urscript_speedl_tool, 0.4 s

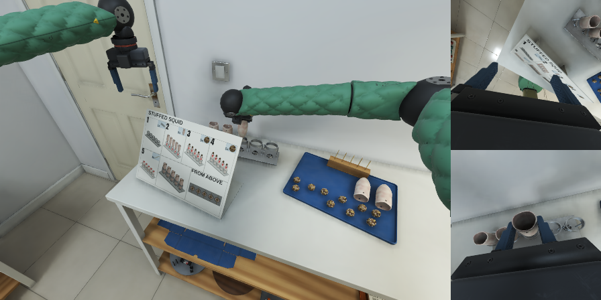R 78 446 761, 25 70 68, 94 0 -34, 44. L -297 263 654, 0 100 0, 100 0 0, 110. Base. Camera 637, 0 63 77, 100 0 0

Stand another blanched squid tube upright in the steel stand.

speedl(in_tool([-0.040, 0.000, 0.038, -0.03, 0.01, -0.03]), a=5) # right
rq_move(175) # right
speedl(in_tool([0.000, 0.000, 0.000, 0.00, 0.00, 0.00]), a=5) # left
rq_move(0) # left
set_base([0.000, 0.000, 0.000])
